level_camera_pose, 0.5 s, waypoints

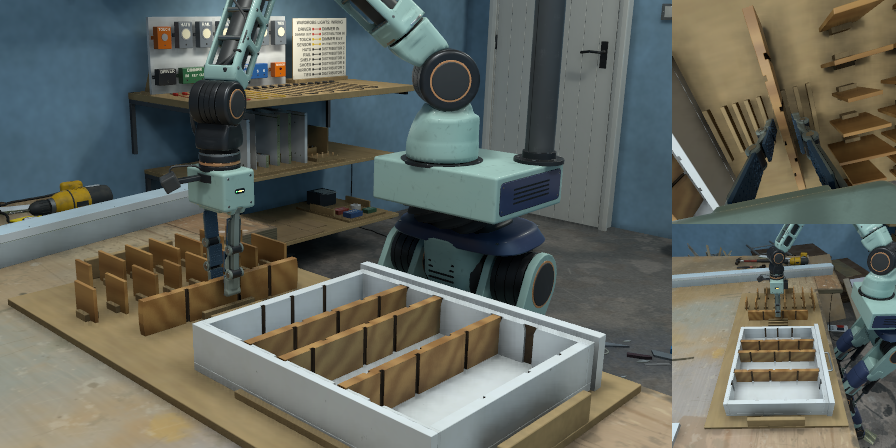R -176 424 1211, 0 100 1, -71 0 71, 30. Base. Camera 1268, 0 26 96, 100 -1 0
R456606553500600501429500571030 B500500500

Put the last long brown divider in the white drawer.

R456608553500600501429499571000
